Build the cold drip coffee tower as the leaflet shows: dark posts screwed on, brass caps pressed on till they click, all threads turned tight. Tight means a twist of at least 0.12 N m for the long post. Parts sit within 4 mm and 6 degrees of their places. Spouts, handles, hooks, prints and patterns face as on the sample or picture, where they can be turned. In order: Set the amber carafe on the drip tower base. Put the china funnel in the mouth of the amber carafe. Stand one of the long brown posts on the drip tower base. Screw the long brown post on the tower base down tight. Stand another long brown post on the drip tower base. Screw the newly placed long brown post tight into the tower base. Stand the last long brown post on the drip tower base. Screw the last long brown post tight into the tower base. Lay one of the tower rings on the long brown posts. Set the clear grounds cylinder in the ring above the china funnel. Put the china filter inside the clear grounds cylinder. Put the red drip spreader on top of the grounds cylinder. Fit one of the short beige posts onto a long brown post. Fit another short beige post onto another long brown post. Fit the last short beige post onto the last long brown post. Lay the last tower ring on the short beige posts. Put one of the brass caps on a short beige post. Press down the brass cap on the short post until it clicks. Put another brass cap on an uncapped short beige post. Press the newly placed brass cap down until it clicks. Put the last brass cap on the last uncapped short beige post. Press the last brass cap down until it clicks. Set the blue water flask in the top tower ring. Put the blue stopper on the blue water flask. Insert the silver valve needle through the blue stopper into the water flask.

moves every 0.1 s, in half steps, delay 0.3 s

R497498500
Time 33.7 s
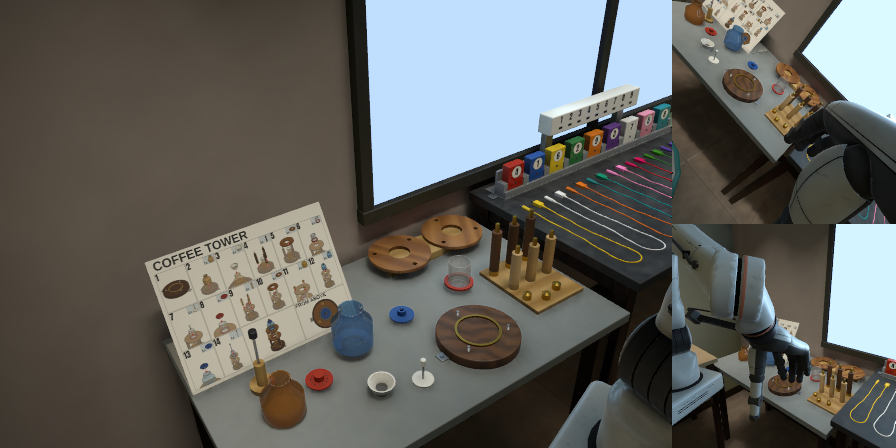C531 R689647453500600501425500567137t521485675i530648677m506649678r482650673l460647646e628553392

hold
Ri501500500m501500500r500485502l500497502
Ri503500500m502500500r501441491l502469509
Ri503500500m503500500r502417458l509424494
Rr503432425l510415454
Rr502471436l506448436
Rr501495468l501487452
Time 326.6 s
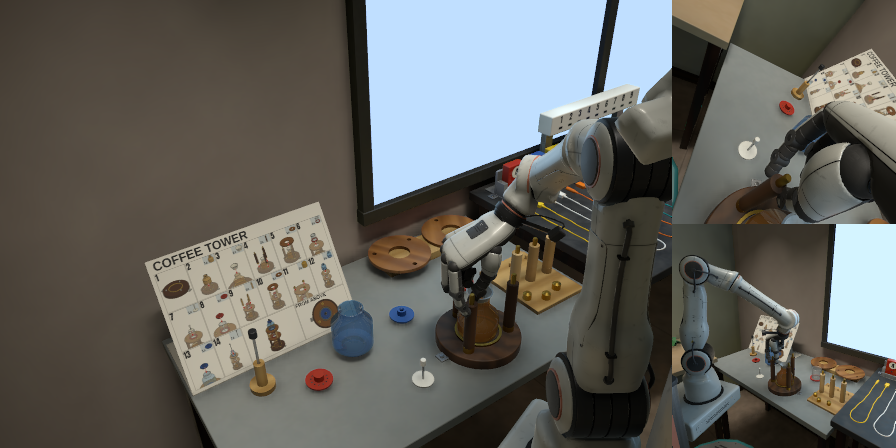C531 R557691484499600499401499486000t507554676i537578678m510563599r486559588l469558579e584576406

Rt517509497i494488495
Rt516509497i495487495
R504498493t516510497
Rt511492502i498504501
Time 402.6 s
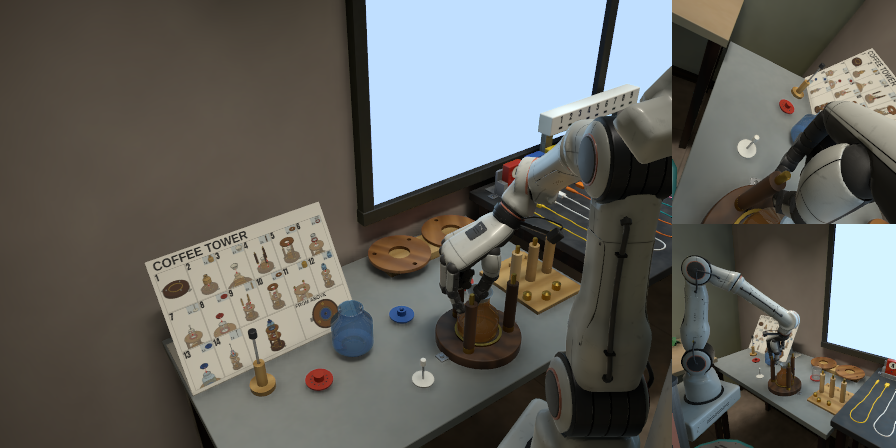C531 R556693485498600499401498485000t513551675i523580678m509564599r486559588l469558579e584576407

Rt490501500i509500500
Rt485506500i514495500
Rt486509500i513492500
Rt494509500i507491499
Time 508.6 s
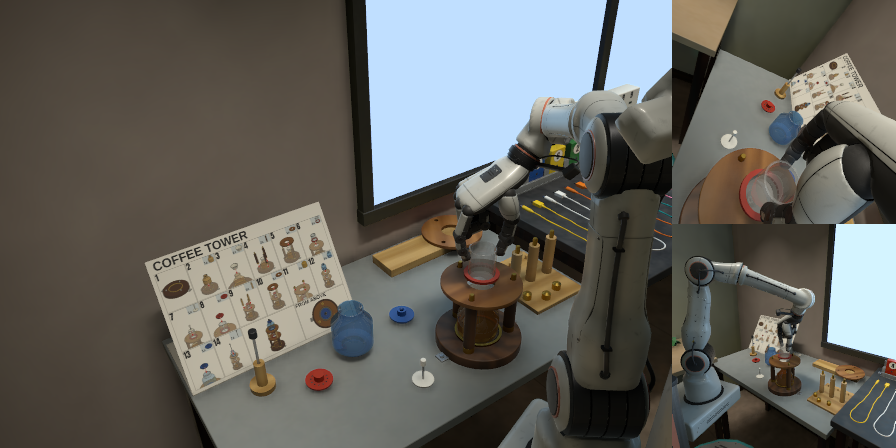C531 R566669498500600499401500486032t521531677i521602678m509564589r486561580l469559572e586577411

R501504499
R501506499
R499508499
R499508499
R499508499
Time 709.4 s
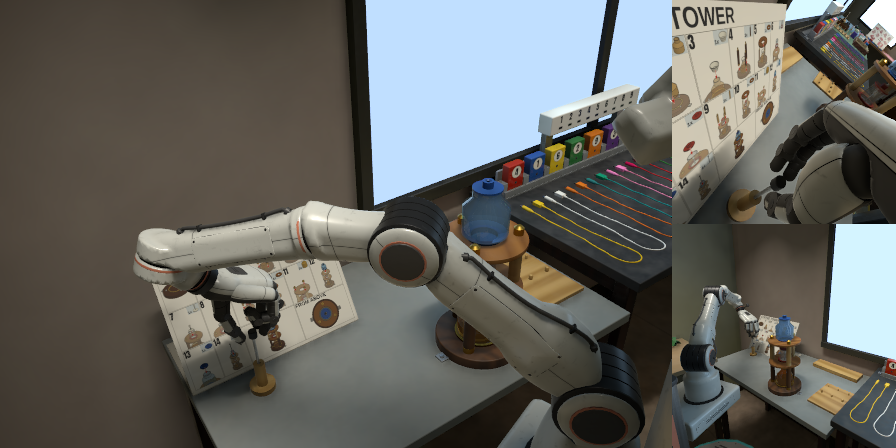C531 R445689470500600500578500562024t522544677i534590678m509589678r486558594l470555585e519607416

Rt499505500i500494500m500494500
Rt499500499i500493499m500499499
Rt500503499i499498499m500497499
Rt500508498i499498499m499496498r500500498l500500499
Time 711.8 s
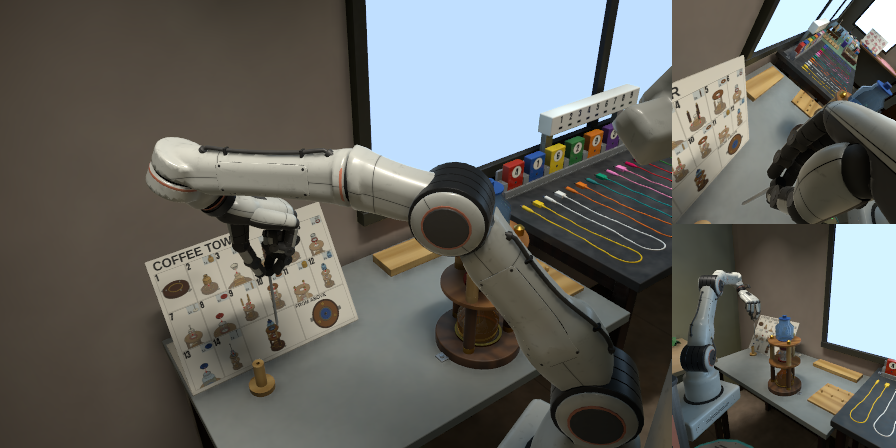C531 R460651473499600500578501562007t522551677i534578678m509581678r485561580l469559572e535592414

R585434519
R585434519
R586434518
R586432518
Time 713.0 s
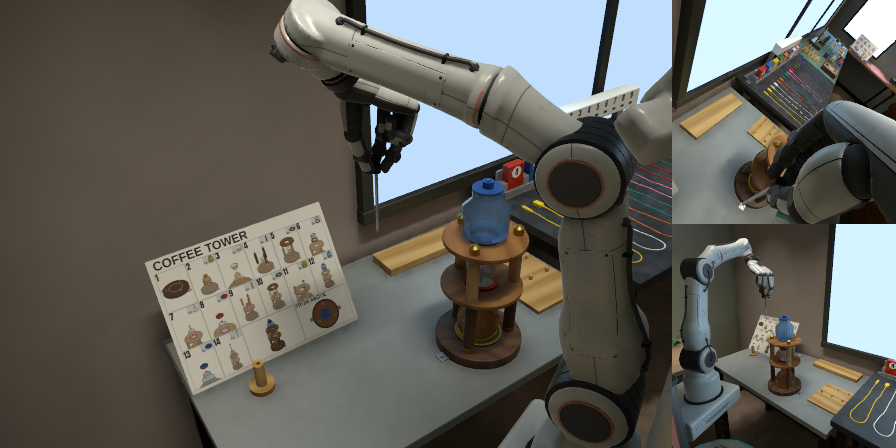C531 R513607485498600501578501562007t522551677i534578678m509581678r485561580l469559572e571577405

R585434519
R585434519
R585440519
R592448521
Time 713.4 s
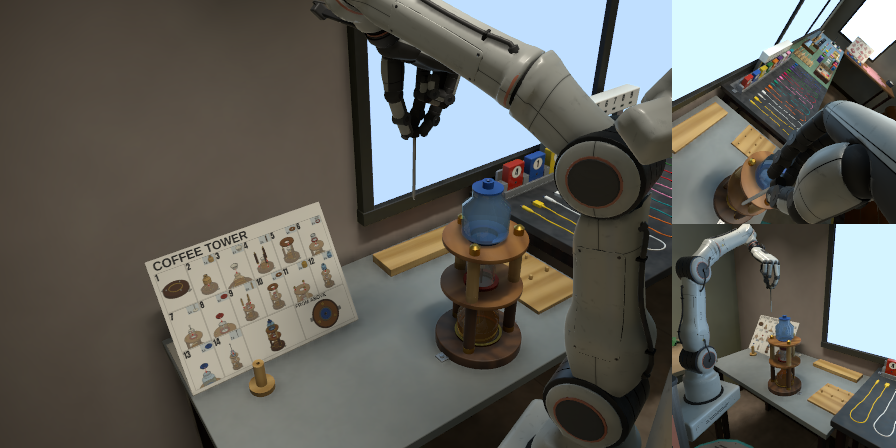C531 R531592489498600501579501562007t522551677i534578678m509581678r485561580l469559572e577576402

R593464519
R585498517
R569530515
R540546508
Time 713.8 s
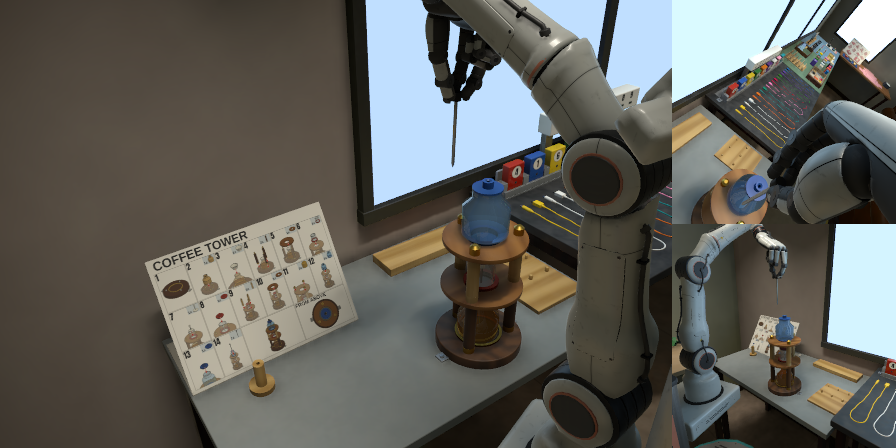C531 R550579493498600501579501562007t522551677i534578678m509581678r485561580l469559572e579576402

R514548503
R500530500
R497510500
Rt499509497i499496499
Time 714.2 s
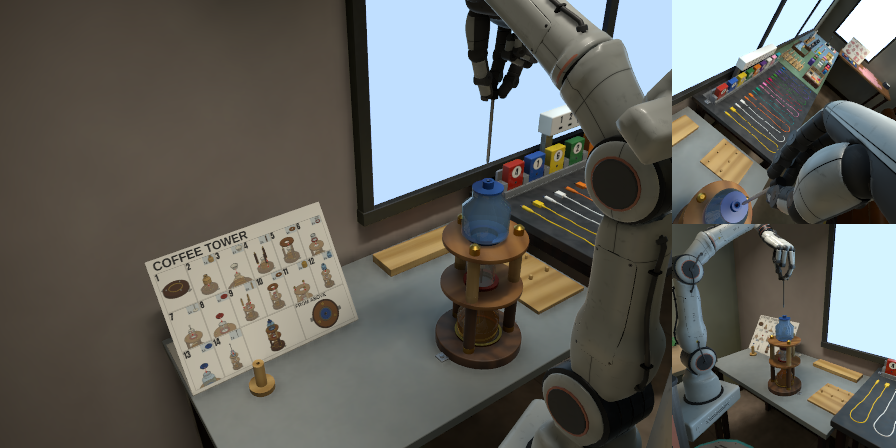C531 R565583496498600501579501562007t522551677i534578678m509581678r485561580l469559572e584576396

Rt499507498i499497499m500495498
hold
hold
R499500499
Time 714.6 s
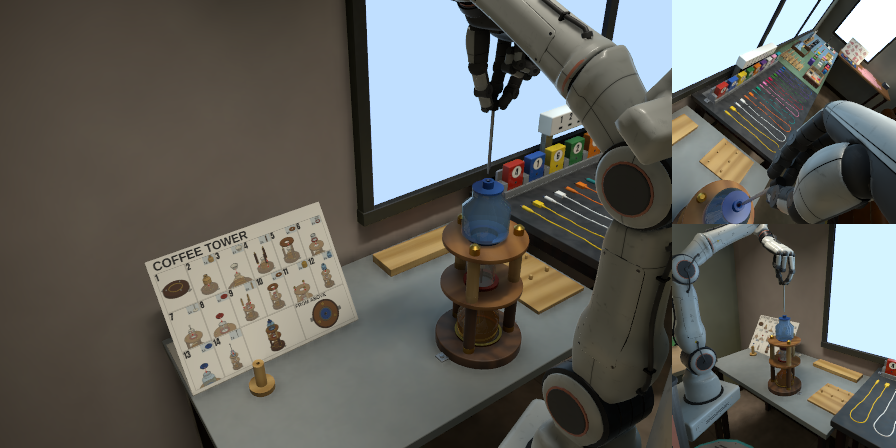C531 R565587497499600502579500562007t522551677i534579678m509581678r485561580l469559572e585576393

hold
hold
hold
R503508503
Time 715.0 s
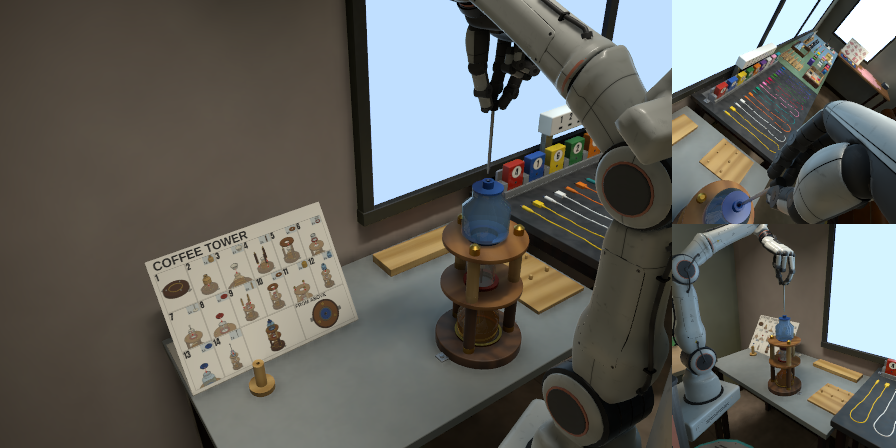C531 R565587497499600502579500562008t522551677i533579678m509581678r485561580l469559572e585576393

R503514506497500500500
R503512506
hold
hold
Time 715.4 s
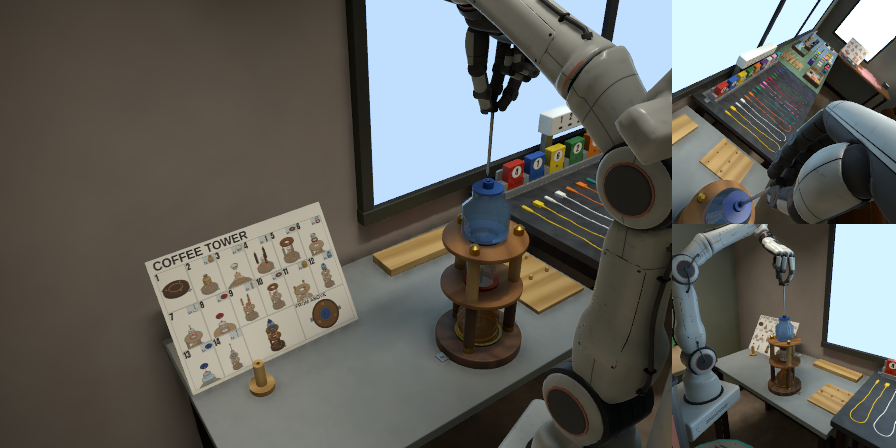C531 R565588497499600502579500561008t522551677i533579678m509581678r485561580l469559572e585576393

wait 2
R500502497
R500504497
R501506499
R501506501
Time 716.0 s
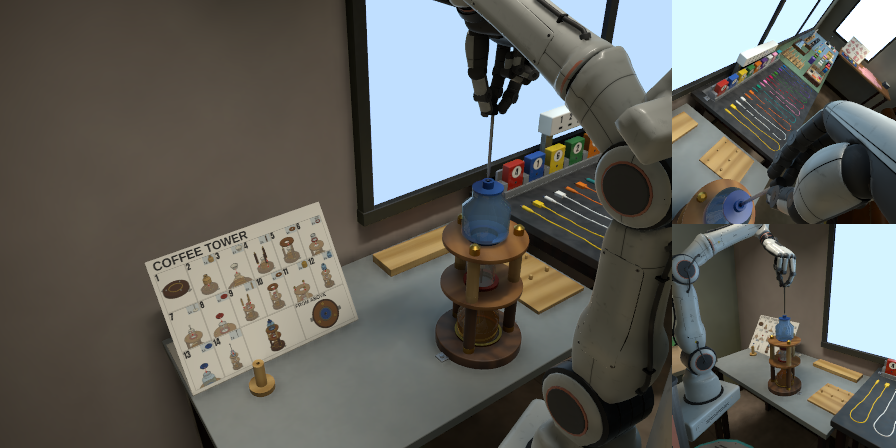C531 R565589497499600501579500561008t522551677i533579678m509581678r485561580l469559572e585576393

R501506501
R500506500
R501506499
R501506499
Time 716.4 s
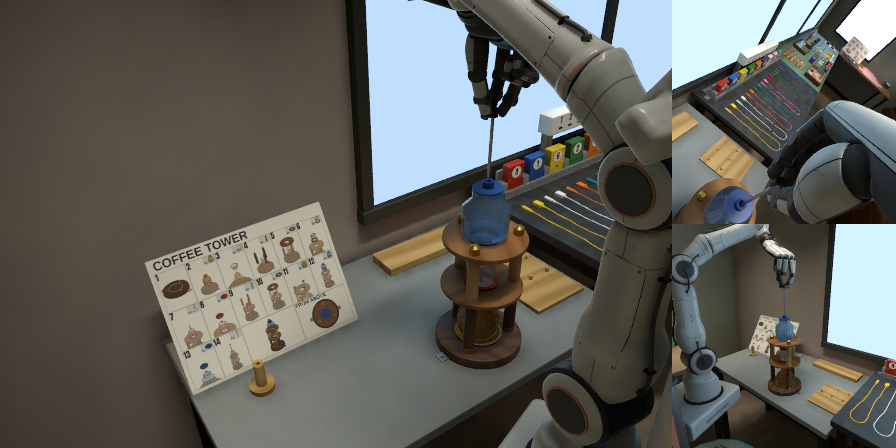C531 R565591497499600501579500562008t522551677i533579678m509581678r485561580l469559572e586576393

R500506500
R500506500
hold
hold
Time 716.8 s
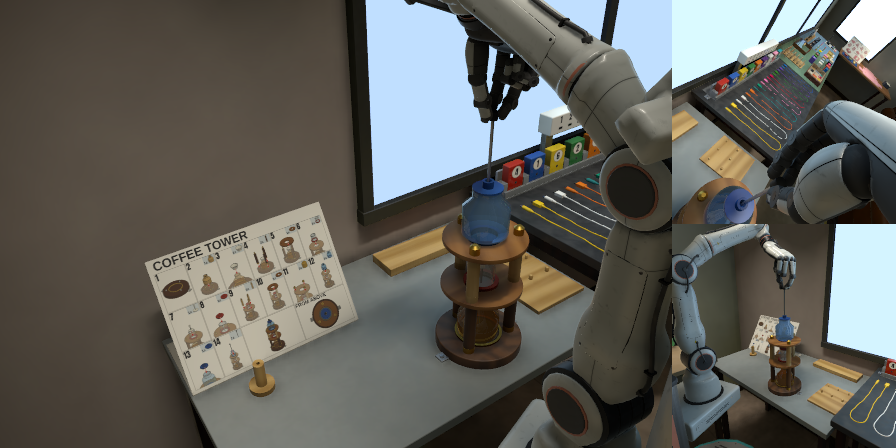C531 R565592497499600501579500562008t522551677i533579678m509581678r485561580l469559572e586576392

hold
R500520500
R499542499
R499554499
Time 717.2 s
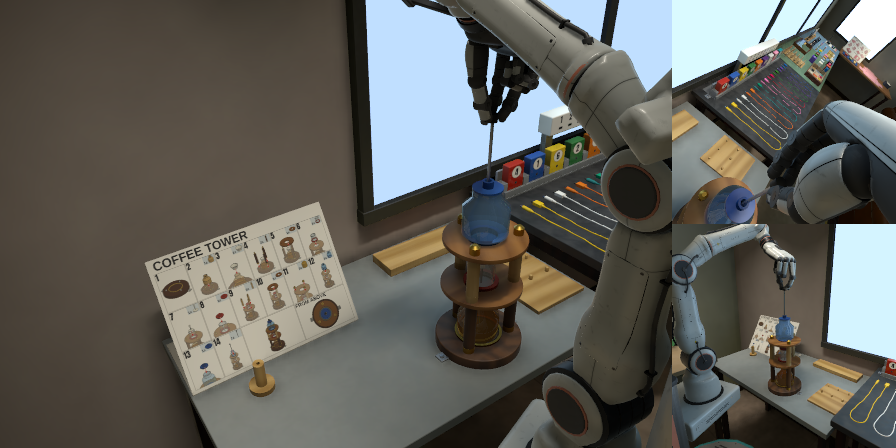C531 R565593497499600501579500561008t522551677i533579678m509581678r485561580l469559572e586576392

R501556499t500509497i500497499m499494497
R501556499t500510497
R500554500t500511497i499496499m500493497
R500556500
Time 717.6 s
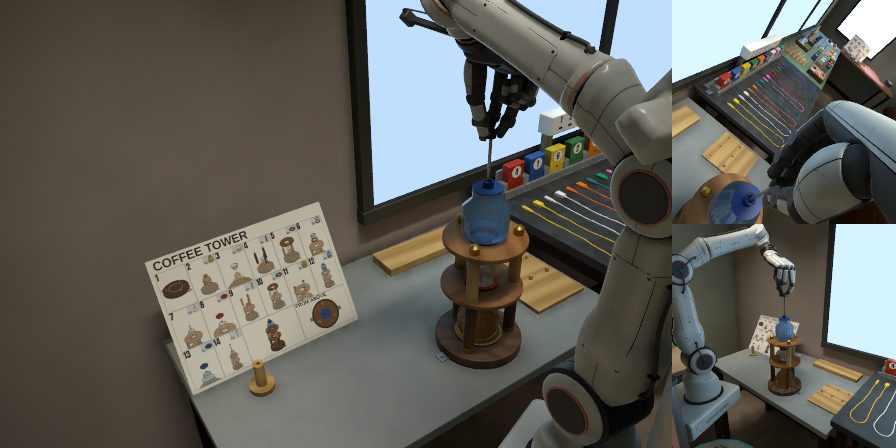C531 R565602497499600501579500562008t522551677i534579678m509581678r485561580l469559572e588576389

R501554499
R501548499
R500536500
R500518500
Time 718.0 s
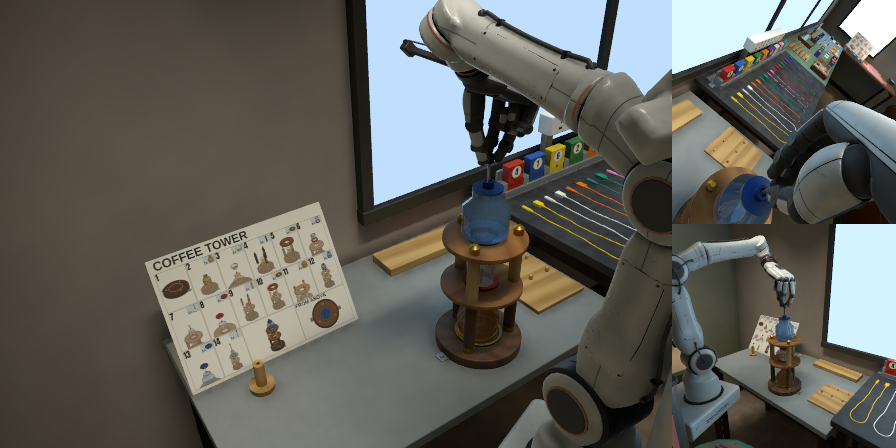C531 R565615497499600500579501561007t522551677i534578678m509581678r485561580l469559572e590577385

Rt499509497m499494497
Rt499507498i500498499m499494498
R500500500
hold
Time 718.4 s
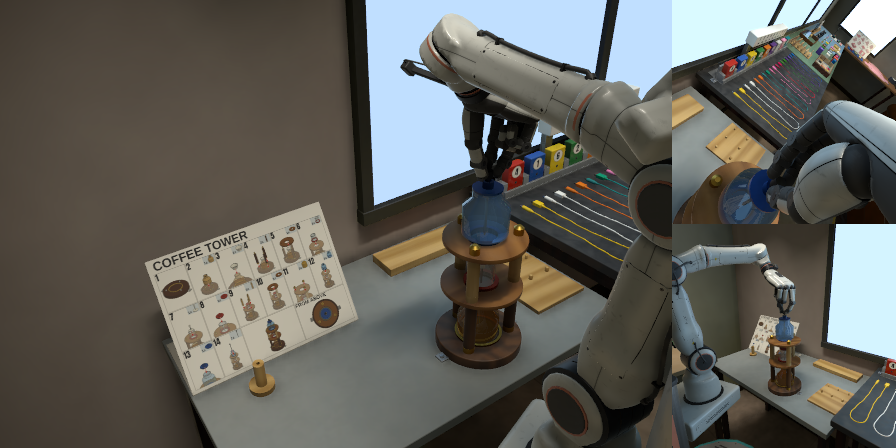C531 R565621497499600501579500561007t522551677i534578678m509581678r485561580l469559572e591577383

R500504500
R500506500
R500508500
R501510499
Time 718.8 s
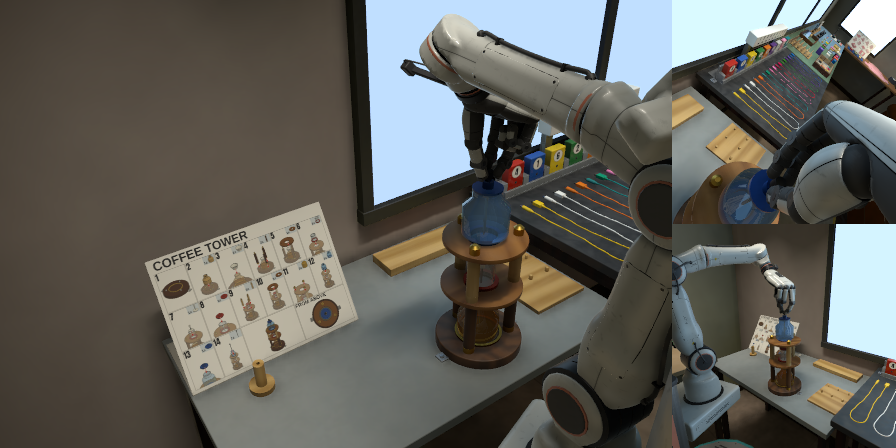C531 R565622497499600501579500561007t522551677i534578678m509581679r485561580l469559572e591577383

R501510499
R500498500t500510497i499497499
Rm500494498
R500500500
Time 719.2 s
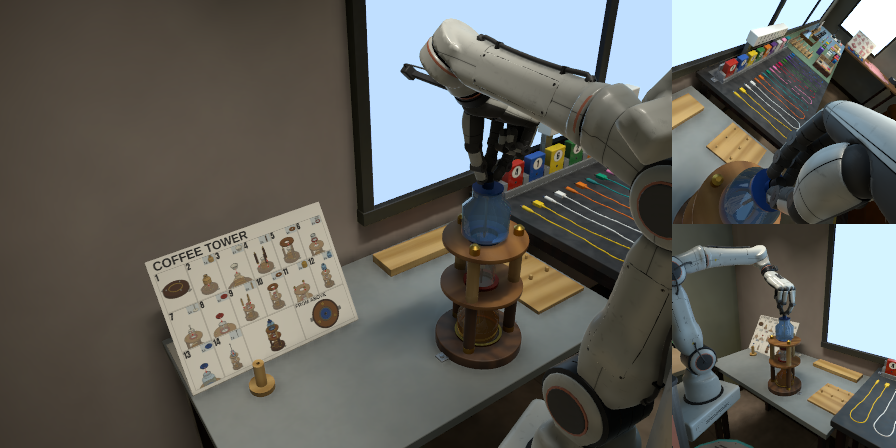C531 R565623497499600501579500561007t522551677i534578678m508580678r485561580l469559572e591577383

Ri499496499m500493497
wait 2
Rt500508498i499497499m500495498
Rt500503499i500499499m500498499
Rt500499500i500501500m500501500
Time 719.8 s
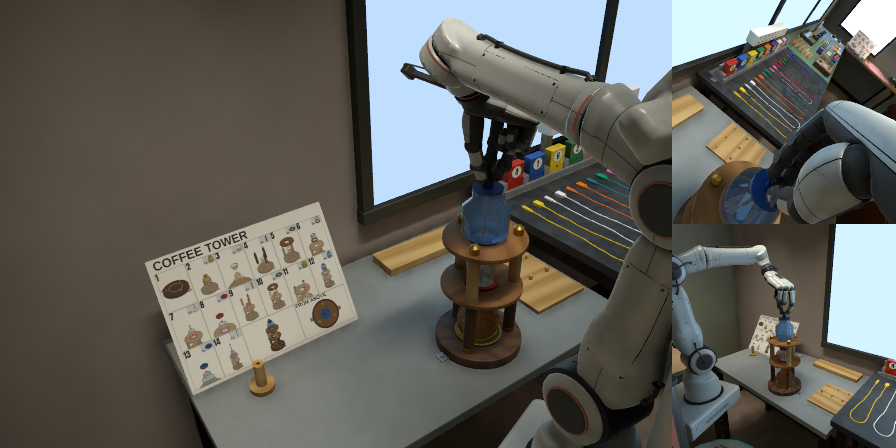C531 R565623497499600501579500561007t522551677i534578678m509580679r485561580l469559572e591577383

Rt500499500
Rt500499500i500502500m500502500
Rt500498500i500503500m500503500
Rt500495500i500507500m500506500r500499501l500499501
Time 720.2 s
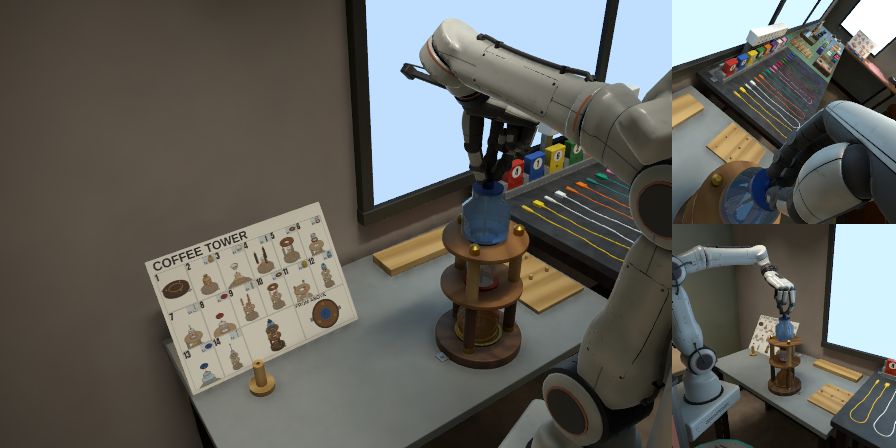C531 R565623497499600501579500561009t522550677i534579678m509581679r485561580l469559572e591577383

Rt500493500i500510500m500508500r500500505l501497504
Rt500495500i500507500r500498505l502496506
Rt500498500m500503500r500498510l501498507
Rm500500499
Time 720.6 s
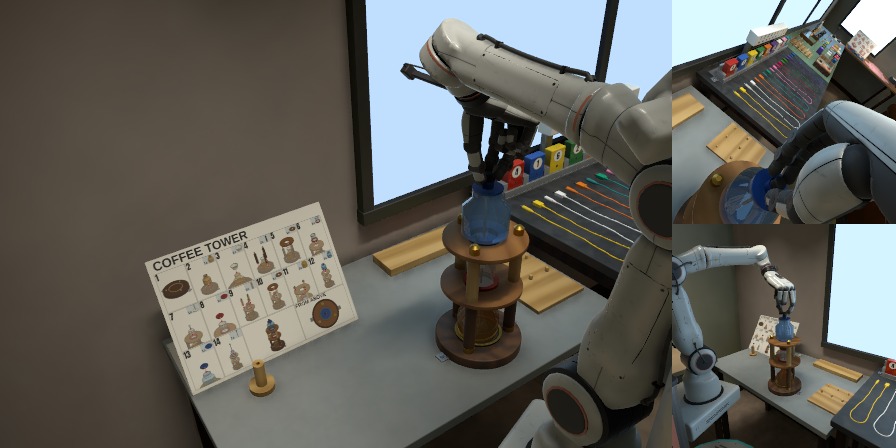C531 R565623497499600501579500561018t522546677i534585678m509586679r486560580l469559573e591577383

Rr500499507l501499503
Rr500500503l501500502
Rr500500502l501500503
Rr500500501
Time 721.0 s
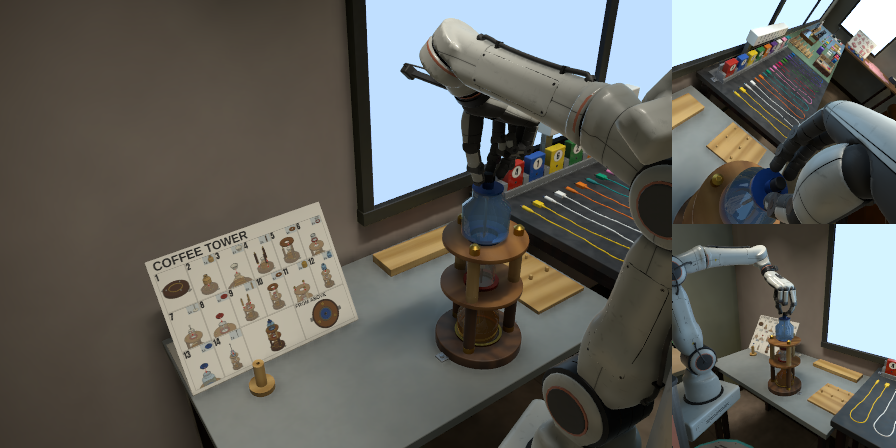C531 R565623497499600501579500561026t522543677i534590678m509590678r486558591l469556581e591577383

hold
Rl500500501
R501498499t500499500i500502500m500502500
R500478497t500493500i500508500m500507500
R500454500t500488500i500513500m500512500
R497432506t500485499i500514500m500514500
R497420508
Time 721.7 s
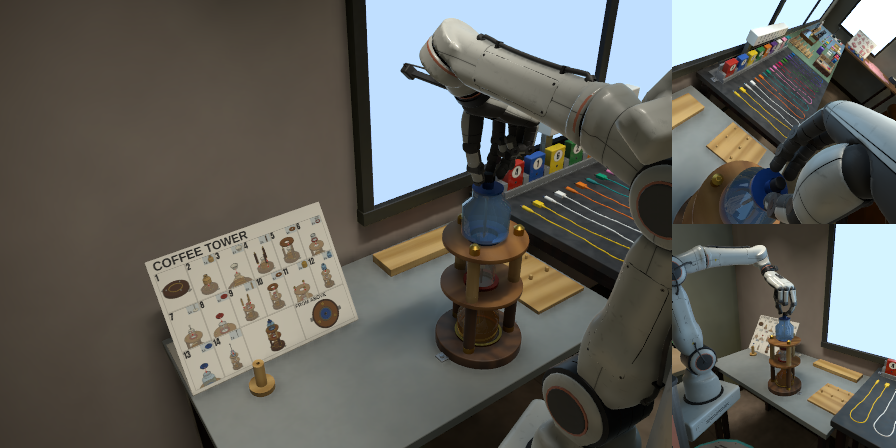C531 R565623497499600501579500561027t522542677i534590678m509591678r486557594l469555584e591577383

R500410497t500495500m500505500
R506408480
R510410462
R514420449
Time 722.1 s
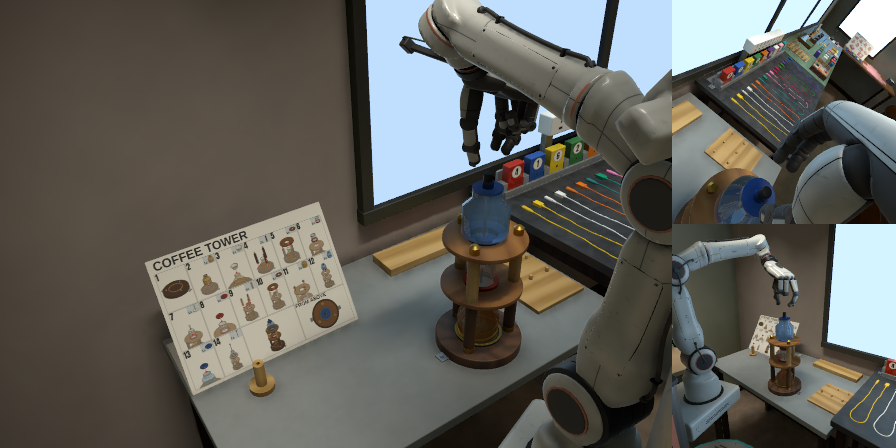C531 R565609498499600501579500561057t521527676i534606678m509606678r486557594l469555585e589576387

R518454436
R522486429
R520508441
R513514462499500499500
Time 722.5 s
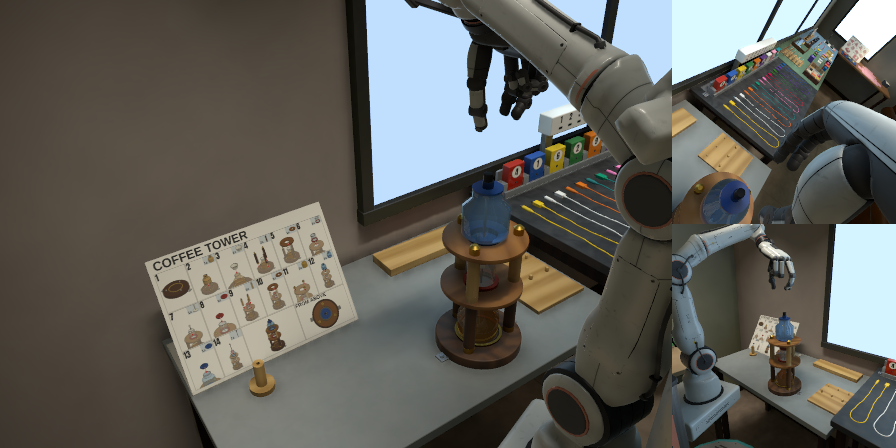C531 R566591491499600501579500561060t521526677i534607678m509607678r486557594l469555585e589576387

R504512482
hold
hold
R501500501
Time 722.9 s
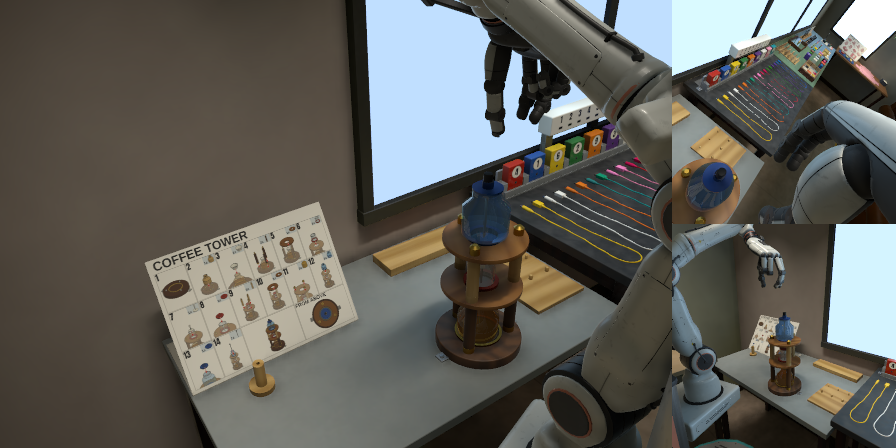C531 R570590479499600502579500562060t521526677i534607678m509607678r486557594l469555585e595578378

hold
hold
hold
hold
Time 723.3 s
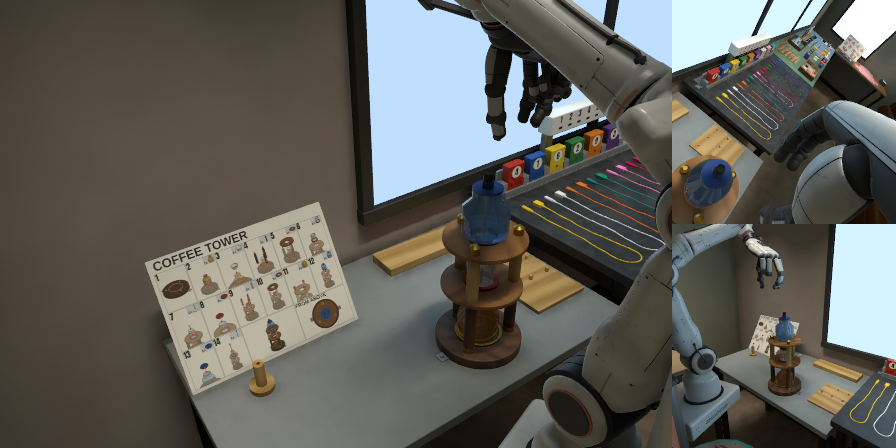C531 R570591478499600501579500562060t521526677i534607678m509607678r486557594l469555585e596578378

hold
hold
hold
hold
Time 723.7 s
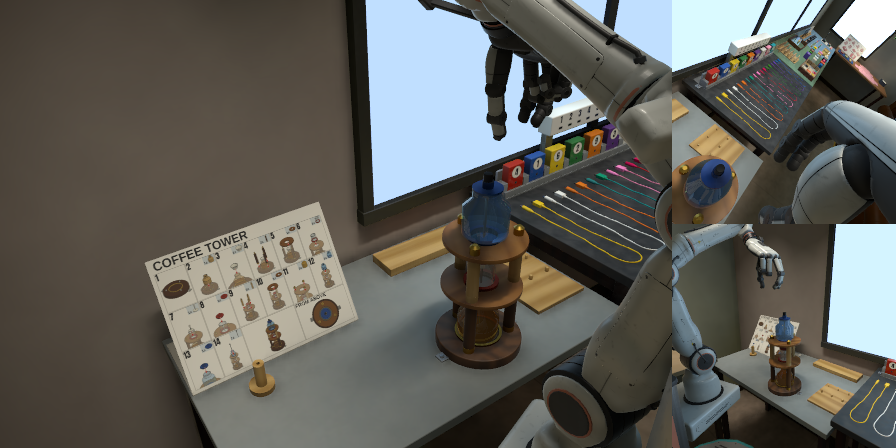C531 R570591478499600501579500562060t521526677i534607678m509607678r486557594l469555585e595578378

hold
hold
hold
hold
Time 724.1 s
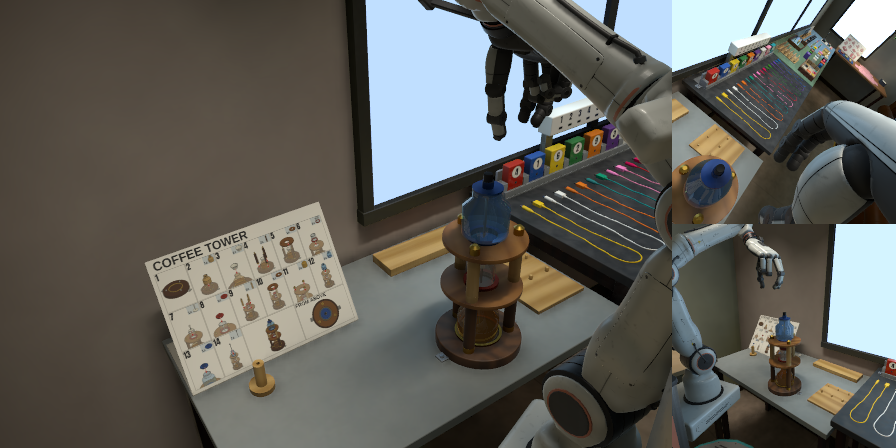C531 R570591478499600501579500562060t521526677i534607678m509607678r486557594l469555585e595578378

done
